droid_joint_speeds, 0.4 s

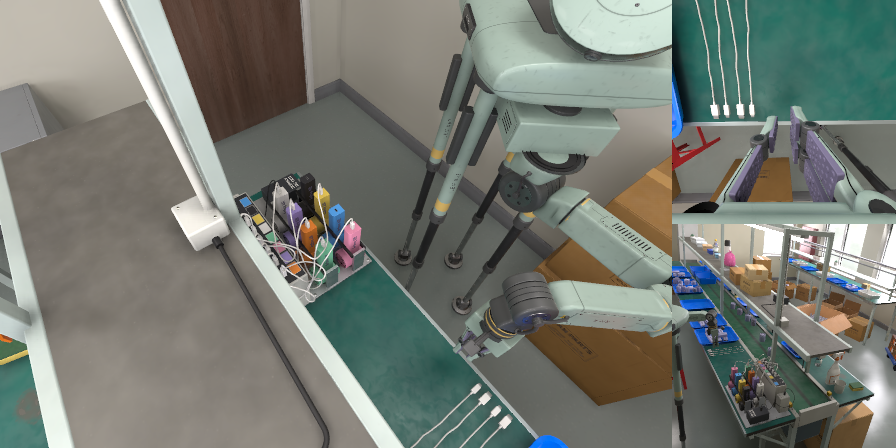R joints -42 91 74 126 83 97 -35, 594 -156 146, 7 -10 -99, -77 -64 1, 16. Torso joints 621. Base. Camera 831 -431 928, -57 -4 -82, -8 100 0

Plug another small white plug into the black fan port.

[-0.22, -0.15, 0.36, -0.18, 0.24, -0.02, 0.44, 0.87, 0.000, 0.000, 0.000, 0.000]
